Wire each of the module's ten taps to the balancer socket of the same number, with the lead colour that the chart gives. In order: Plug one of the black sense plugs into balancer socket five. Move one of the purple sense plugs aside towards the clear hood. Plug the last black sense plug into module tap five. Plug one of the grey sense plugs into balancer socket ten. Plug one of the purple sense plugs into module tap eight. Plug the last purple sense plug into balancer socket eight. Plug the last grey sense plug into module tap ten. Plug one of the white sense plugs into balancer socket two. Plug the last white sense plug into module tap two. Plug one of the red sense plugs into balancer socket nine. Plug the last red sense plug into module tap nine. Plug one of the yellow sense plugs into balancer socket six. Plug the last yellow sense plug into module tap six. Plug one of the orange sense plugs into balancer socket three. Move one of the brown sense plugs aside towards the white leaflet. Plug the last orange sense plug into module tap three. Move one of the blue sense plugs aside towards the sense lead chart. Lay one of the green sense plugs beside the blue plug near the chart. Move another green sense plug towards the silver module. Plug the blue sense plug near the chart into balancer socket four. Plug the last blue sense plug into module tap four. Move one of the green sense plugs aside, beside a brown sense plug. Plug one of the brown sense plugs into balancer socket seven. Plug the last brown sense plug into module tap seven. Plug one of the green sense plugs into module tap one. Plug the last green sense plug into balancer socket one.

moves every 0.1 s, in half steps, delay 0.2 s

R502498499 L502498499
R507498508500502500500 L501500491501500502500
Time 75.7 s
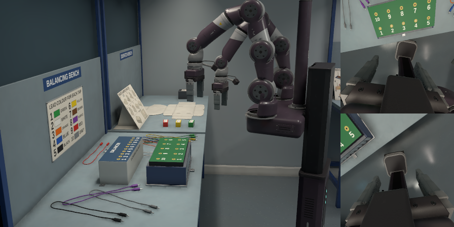C513 R562603715499600500547500588094e608493710 L524578648499600500548501588094e581485627

R513494521501506502500 L500500475501500504500
R525490545499512503500 L499506444505498509500
R536484572497518505500 L497516413509494514495
R546480597500522506500 L495526388511484520500
R553478611501524510500 L493530374510472524471
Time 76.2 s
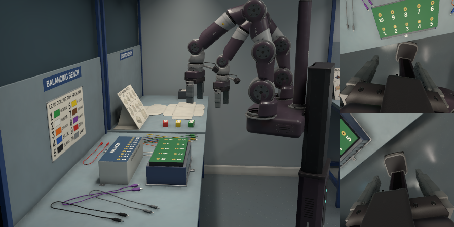C513 R565602722498600499552502585094e610492712 L523579640495600503547500588089e583485626

R561478617503522510500 L492530366505458523500
R567478617505522509484 L492526364502444518490
R578478611509520508500 L491520366497438511500
R586478605511520509485 L490516373496440506500
R598478595513520506500 L494512397497456503500
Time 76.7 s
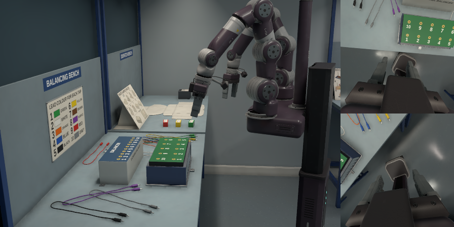C513 R578597748489599500567507574078e622490719 L522586610478597506521498598050e586485621

R607480585514522504487 L496506428496476501500
R616480578515522501500 L498502461
R620480573515524500500e527492493 L500500485
R618484565514526498500e523494499 L501498496498498501500
R609488559513524496500e517498507
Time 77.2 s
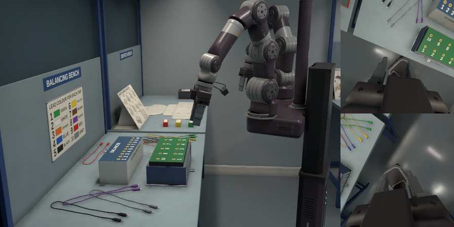C513 R606591773483598513580506560050e633488718 L520589587474597498489499599050e580487615

R585492548509520495500e512502511
R556496537505516496500e507502515
R528498522503510497500e502502512
R512500511e500500506
Re498500501
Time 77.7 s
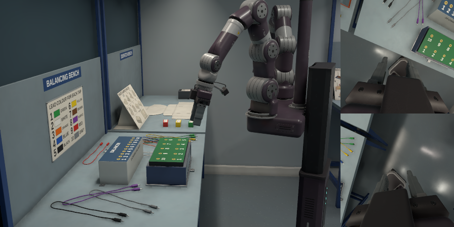C513 R628589786487597522589501546050e637488720 L520589587474597497488500599050e579486615

L500500500
R500498500
B502502505
B508506517
B515511534
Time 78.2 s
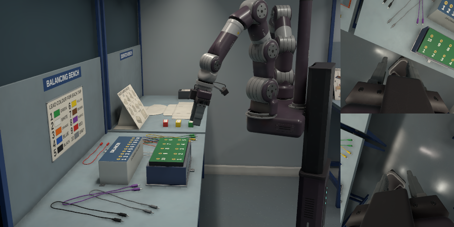C513 R628589786488597523589500545050e637488721 L520589587474597497488500599050e579486615

B522517550
B527521562
B531524569
B531524571
B529523568
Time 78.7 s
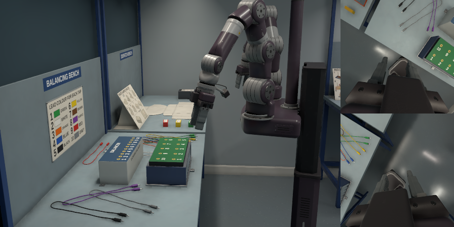C513 R596589783484597521581500558050e618488720 L521589568475597493473500596050e575486607

B525520559
B520516546
B513510530
hold
hold
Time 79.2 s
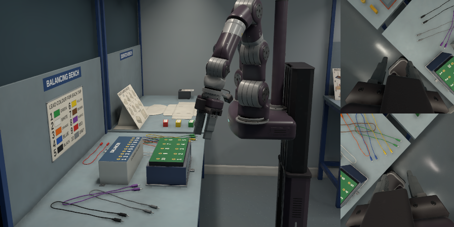C513 R553589769481597518567500574050e587488712 L525589543477597488453500588050e570486592

hold
hold
hold
hold
hold
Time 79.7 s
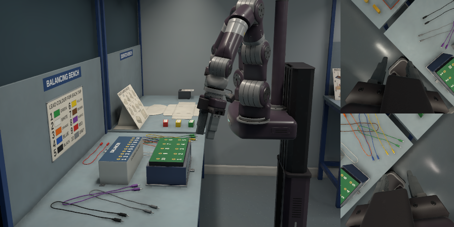C513 R553589769480597517566500575050e585488711 L526589543477596487452500588050e570486591

hold
hold
E497501
E483504
E464509
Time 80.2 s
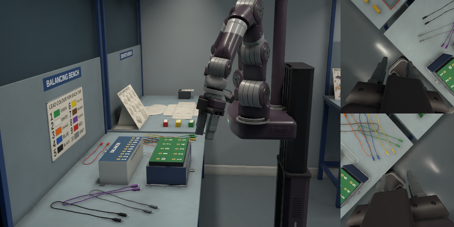C513 R552589768480597517567500575050e585488711 L526589543477597488452500588050e570486591

E454512
E463510
hold
hold
hold
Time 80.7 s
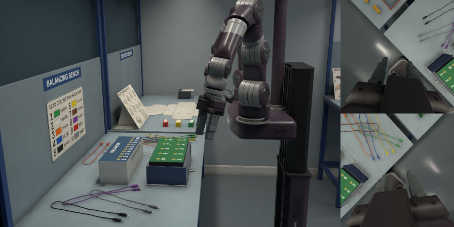C513 R552589768480597517567500575050e585488711 L526589543477597488452500588050e570486591

hold
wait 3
B506497500
B517492500
B529485500
B540479500
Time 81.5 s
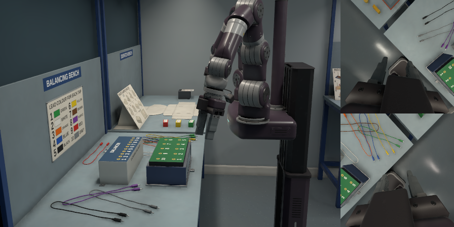C513 R552589768480597517567500575050e584488711 L526589543477597488452500588050e569486591

B549475500
B556472501
B558471501
B556472500
B550474500
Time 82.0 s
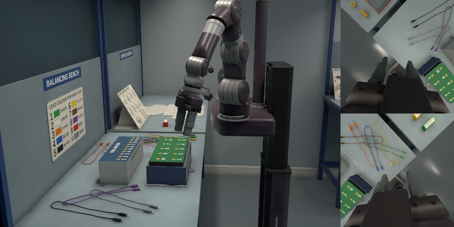C513 R531589782480597517566500575050e564488725 L505589557477597488453500588050e549486604

B543478500
B533484500
B521490500
hold
hold
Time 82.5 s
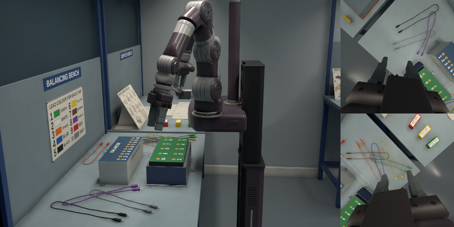C513 R508589798481597517566500575050e541488740 L482589572477597487452501588050e527486620

hold
hold
hold
hold
hold
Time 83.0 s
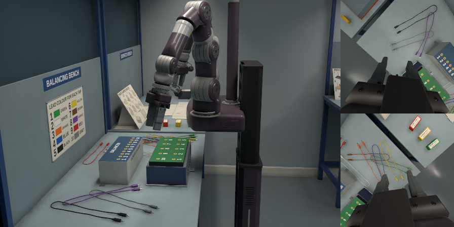C513 R508588798480596517566500575050e539488741 L481589572477597488452500588050e525486621

hold
hold
L492498485496500500500
L474498469490498501500
L449500441480496504500
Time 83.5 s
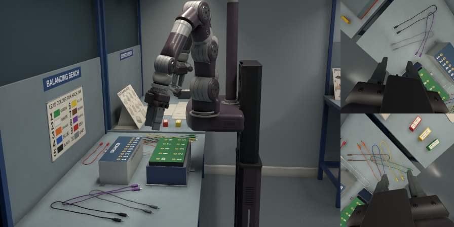C513 R507589798480597517566500575050e539488741 L481589573477597487452500588050e525486621

L426502420471490511500
L405502410471476527500
L397498413473464545500
L414498433479464549500
L435498457487472544500
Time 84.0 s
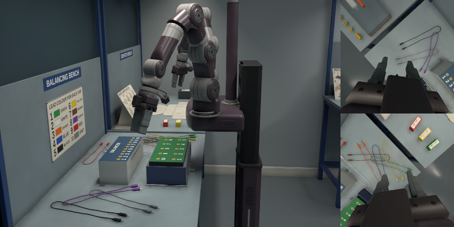C513 R507589798480597517566500575050e539488741 L466589557471590469444510582050e517489613

L446496470491478541500
L447496474491478541500
L438500469496470555500
L429506462502460572500
L434512465515450581500
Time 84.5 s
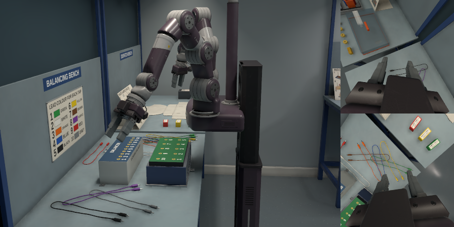C513 R507589798480597517566500575050e539488741 L448589544450570449424493565050e508496607

L450516471527444581500
L467520476535440579500
L475524479539440578500
L484526480539440578500
L490532479537440578500e447552492
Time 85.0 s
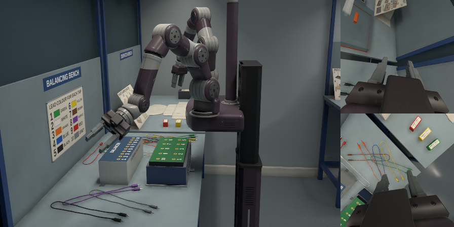C513 R507589798480597517566500575050e539488741 L433593536440543432428435522050e495508599

L496536482537440578500e447552498
L500542486535438579500e448556504
L509546489533436577500e453556507
L515550490531434575500
L520556496529432575500
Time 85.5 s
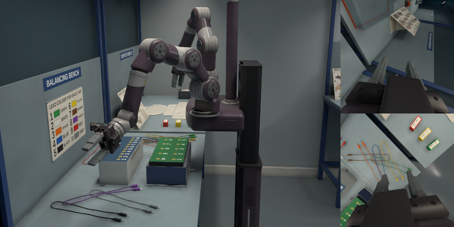C513 R507589798480597517566500575050e539488741 L430602531456532416490405470050e482522598

L525562503527430575500
L529568509522428572500
L534574514518426568500
L535580522515422565500
L535582528513420561500
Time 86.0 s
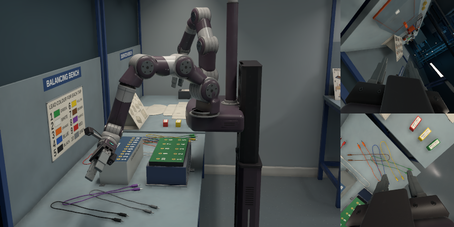C513 R507589798480597517566500575050e539488741 L434615529484533407562430465050e471537601

L538588534509420557500
L539592540504418552500
L535592542503422544500
L531588543502428534500
L522572530501450522500
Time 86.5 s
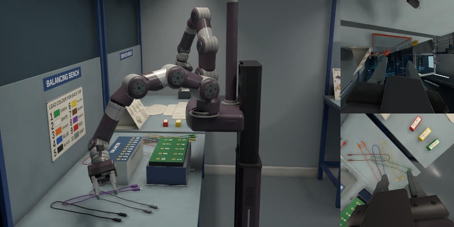C513 R507589798480597517566500575050e539488741 L444639537531547417595484526050e464557603

L512554515499476512500
L504528504500492504500
hold
hold
hold
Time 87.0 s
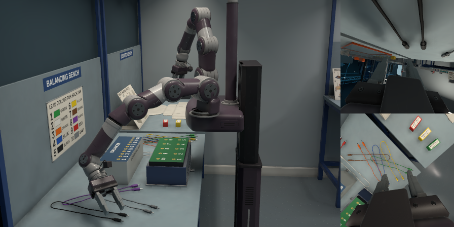C513 R507589798480597517566500575050e539488741 L449656543551554433580500561050e463576603

hold
hold
hold
L504496502
hold
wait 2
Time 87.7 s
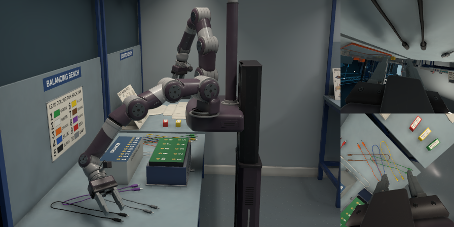C513 R507589798480597517566500575050e539488741 L449656543551554433580499560050e463575603

L502504504502496504473
L503510508505490506500
L503518512509480511500
L504524514514472517500
L502530514518468518500
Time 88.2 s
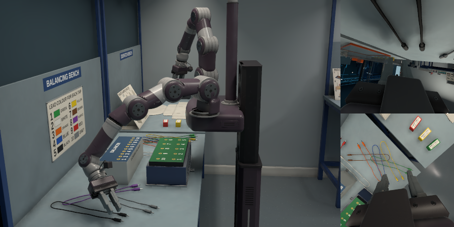C513 R507589798480597517566500575050e539488741 L449657544552556436578500563023e463576602

L502532514518470516500
L503530510511480511500
L502524504
L502516502
L502508502500500502477
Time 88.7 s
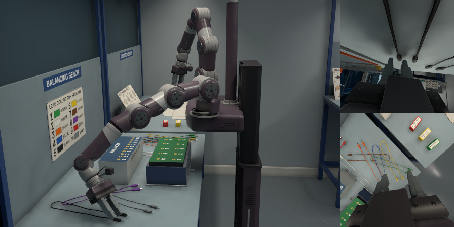C513 R507589798480597517566500575050e539488741 L449665547557570457560500580023e466584599

hold
L500504498
hold
hold
hold
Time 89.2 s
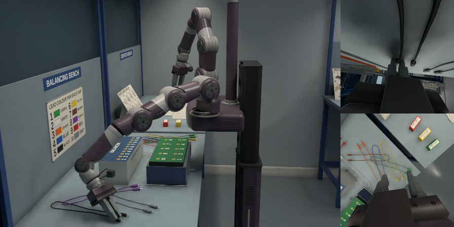C513 R507589799480597517566500575050e539488741 L449667548556571458560500580010e466587599

L502504496498502500500
hold
hold
L502498498
L500486502500502502500
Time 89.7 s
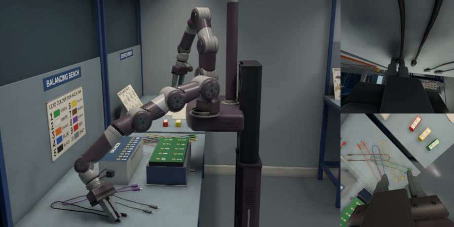C513 R507589799480597517566500575050e539488741 L449667548557570457560500580010e466587599

L494460519506512497500
L484434540513524490500
L473422565520542482500
L463422583527558473500
L458426589532568466500
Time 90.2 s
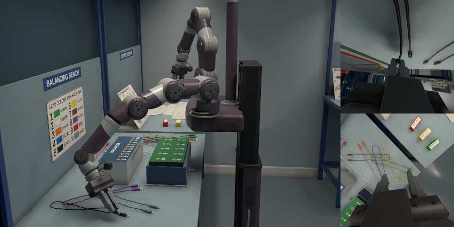C513 R506589798480597517566500575050e539488741 L447660551554571455567496574010e463574601

L456432590534570462500
L460438587534572460500
L466442586533572458500
L472442588533574456500
L474444590533576454500
